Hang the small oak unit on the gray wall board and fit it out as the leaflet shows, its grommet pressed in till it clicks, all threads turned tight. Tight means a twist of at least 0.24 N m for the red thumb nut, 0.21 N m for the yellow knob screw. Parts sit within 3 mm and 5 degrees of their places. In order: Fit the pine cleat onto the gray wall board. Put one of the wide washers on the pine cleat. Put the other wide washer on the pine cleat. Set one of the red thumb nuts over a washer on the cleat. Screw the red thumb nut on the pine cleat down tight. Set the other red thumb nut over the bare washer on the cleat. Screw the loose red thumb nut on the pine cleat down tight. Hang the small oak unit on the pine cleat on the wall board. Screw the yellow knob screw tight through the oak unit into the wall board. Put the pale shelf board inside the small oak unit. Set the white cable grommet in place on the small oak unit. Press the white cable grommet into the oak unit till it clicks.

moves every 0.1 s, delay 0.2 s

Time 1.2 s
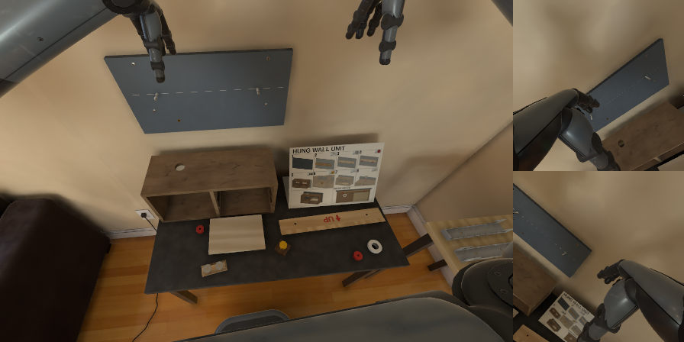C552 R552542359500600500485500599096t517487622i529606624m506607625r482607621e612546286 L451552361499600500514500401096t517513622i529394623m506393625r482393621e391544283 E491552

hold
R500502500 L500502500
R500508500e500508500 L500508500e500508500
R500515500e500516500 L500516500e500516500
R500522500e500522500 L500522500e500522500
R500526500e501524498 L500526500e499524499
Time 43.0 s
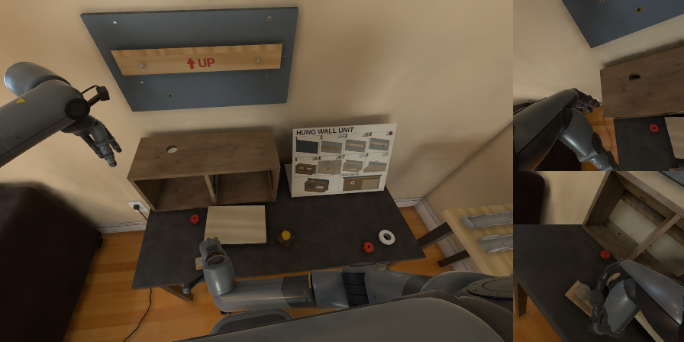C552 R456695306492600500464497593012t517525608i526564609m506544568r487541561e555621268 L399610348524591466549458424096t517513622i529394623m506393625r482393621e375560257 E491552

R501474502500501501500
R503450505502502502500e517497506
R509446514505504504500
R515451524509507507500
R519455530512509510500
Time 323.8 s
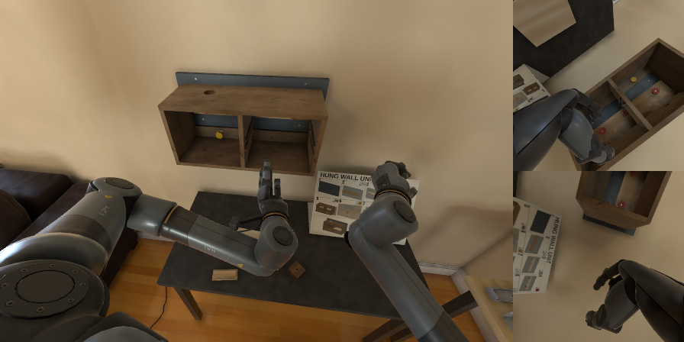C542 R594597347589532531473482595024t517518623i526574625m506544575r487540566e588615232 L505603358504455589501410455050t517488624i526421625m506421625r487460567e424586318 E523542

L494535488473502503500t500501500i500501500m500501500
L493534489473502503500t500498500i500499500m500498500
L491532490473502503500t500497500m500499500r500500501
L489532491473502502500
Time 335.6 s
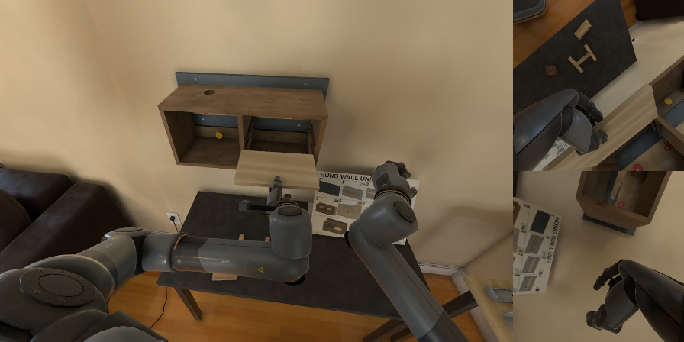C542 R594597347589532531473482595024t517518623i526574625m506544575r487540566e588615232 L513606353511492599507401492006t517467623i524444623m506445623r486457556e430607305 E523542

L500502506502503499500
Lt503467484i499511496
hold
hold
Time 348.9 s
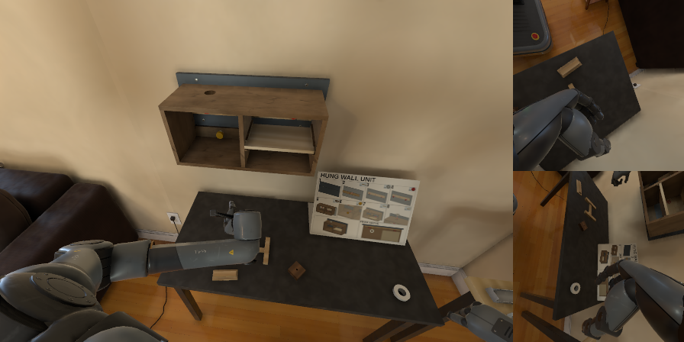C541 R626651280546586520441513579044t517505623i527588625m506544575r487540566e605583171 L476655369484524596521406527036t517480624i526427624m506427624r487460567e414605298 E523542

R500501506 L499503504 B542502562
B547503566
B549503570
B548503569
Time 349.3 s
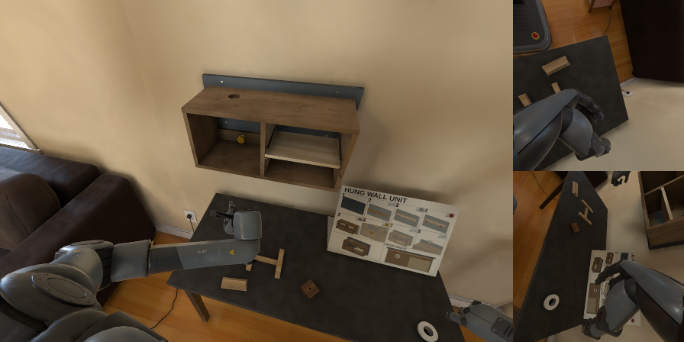C542 R625651280546586520441513579044t517505623i527588625m506544575r487540566e606584174 L475656369483525595520406528036t517480624i526427624m506427624r487460567e413605296 E523542

B544503562
B539502554
B531502543
R499499497 L500498498 B521501529
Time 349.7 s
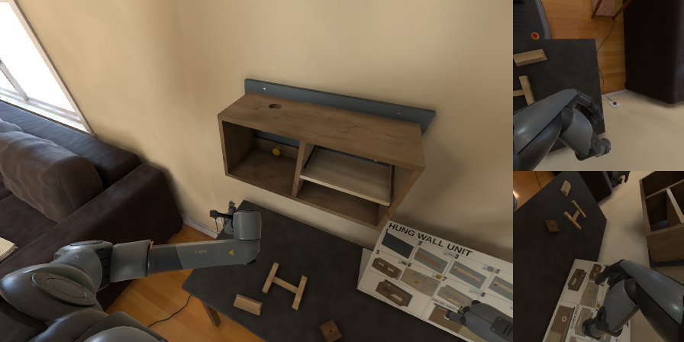C542 R625651280546586520441513579044t517505623i527588625m506544575r487540566e605584171 L475656368483525595520406528036t517480624i526427624m506427624r487460567e413605296 E523542

B510501513
R500499495 L501497497
L501498497
R500499498
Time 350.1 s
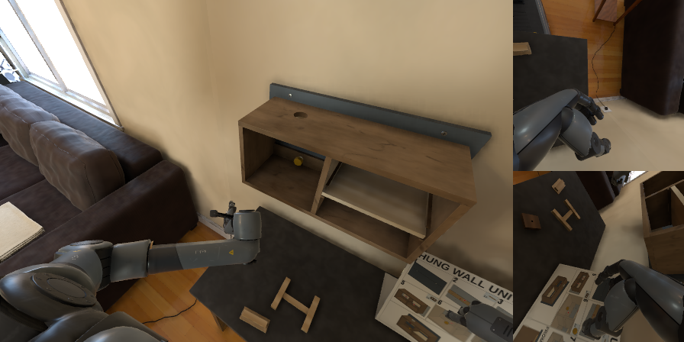C542 R626651280546586520441514579044t517505623i527588625m506544575r487540566e603583167 L475656368483525595520406528036t517480624i526427624m506427624r487460567e414605295 E523542

hold
hold
hold
hold
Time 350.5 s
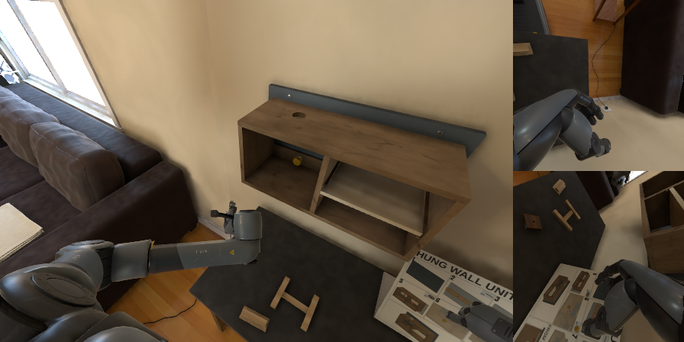C542 R626651280546586520441513579044t517505623i527588625m506544575r487540566e603583168 L475656369483525595520406528036t517480624i526427624m506427624r487460567e414605296 E523542

hold
hold
B500500500
E488503
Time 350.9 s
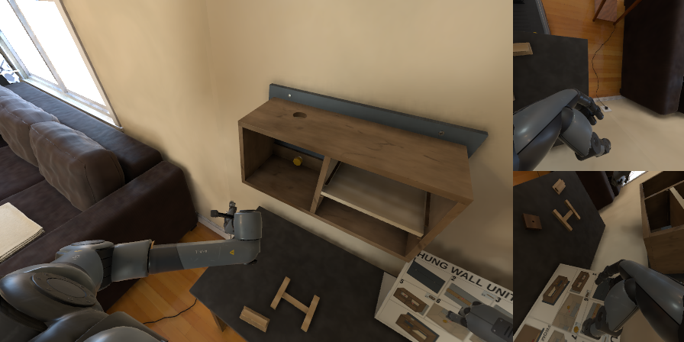C542 R626651280546586520441513579044t517505623i527588625m506544575r487540566e603583168 L475656369483524596520406528036t517480624i526427624m506427624r487460567e414605296 E523542

E462510
E429519
E398528
E381533
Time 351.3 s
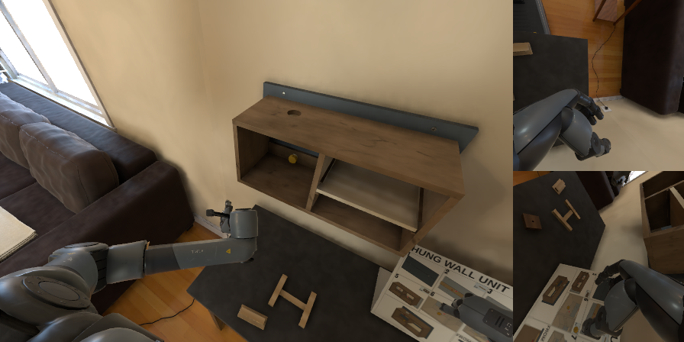C543 R621650291544586524434513574044t517505623i527588625m506544575r487540566e608583177 L463655367475525594518406529036t517480624i526427624m506427624r487460567e409605289 E518543

E380533
E397528
E429519
hold
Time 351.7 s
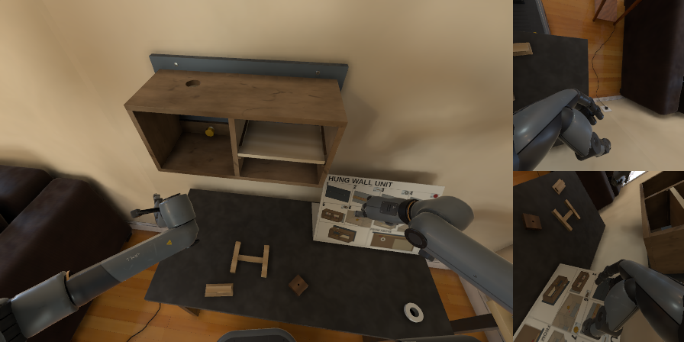C551 R576647344528586542407513533044t517505623i527588625m506544575r487540566e619580238 L402653335433525570502406534036t517480624i526427624m506427624r487460567e391602241 E490551

hold
hold
hold
hold
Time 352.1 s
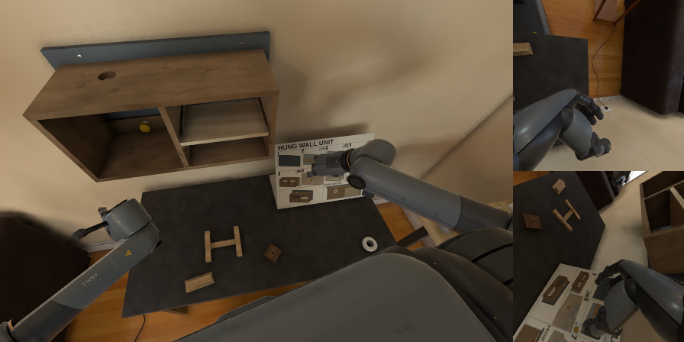C553 R554646357519586547402513516044t517505623i527588625m506544575r487540566e616579260 L384652316422525557495406534036t517480624i526427624m506427624r487460567e390601222 E479553

hold
R503502498
R518514489498497501500
R534527478496495502500
R542532473495494502500e510472490
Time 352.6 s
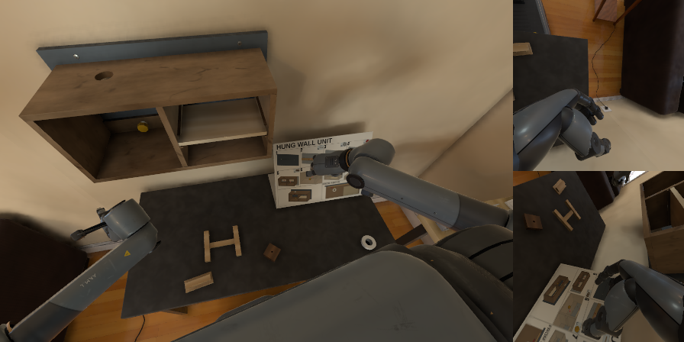C554 R557649355518587546402513514044t517505623i527588625m506544575r487540566e617577259 L384652316421525557495406534036t517480624i526427624m506427624r487460567e391601221 E479554

R544533473495494502500e506480493
R544532474494495503500e502493492
R542531474493495503500
R542532473493494504500
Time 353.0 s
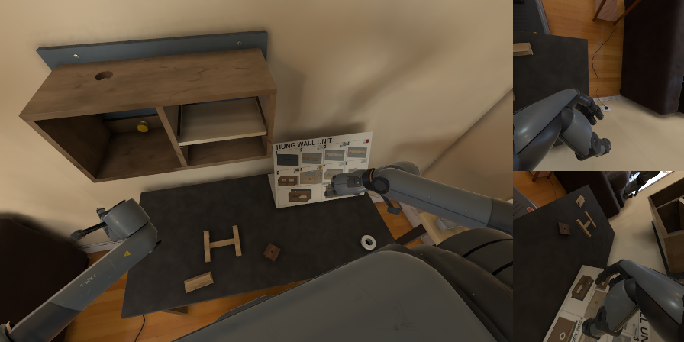C554 R575664343511591540401510504044t517505623i527588625m506544575r487540566e619568255 L384651316421524557495406534036t517480624i526427624m506427624r487460567e390601221 E479554

R542532473494494505500
R542532472497495505500
R542533472500497505500
R542533472503498505500
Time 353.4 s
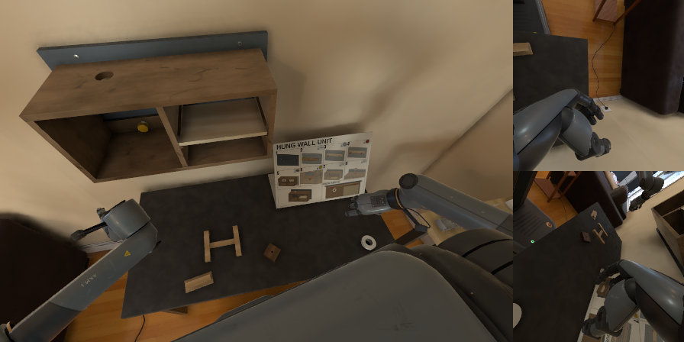C554 R593678331501594534400503496044t517505623i527588625m506544575r487540566e616578248 L384652316421525557495406534036t517480624i526427624m506427624r487460567e390601221 E479554

R540534473506499505500
R529535480505499504500
R517535488503499502500
R507522495
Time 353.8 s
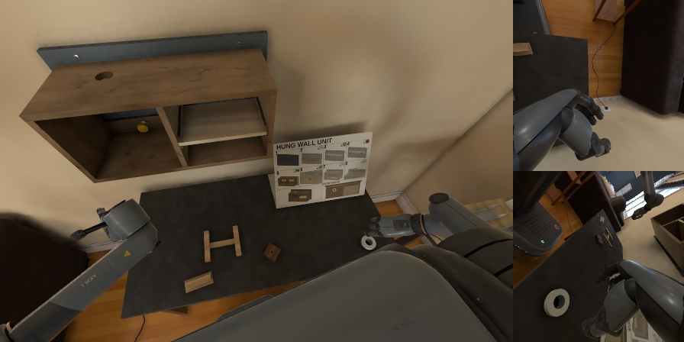C553 R609693321492591541400495494044t517505623i527588625m506544575r487540566e609591246 L384652316422525557495406534036t517480624i526427624m506427624r487460567e390601221 E479554

hold
hold
hold
R500500500
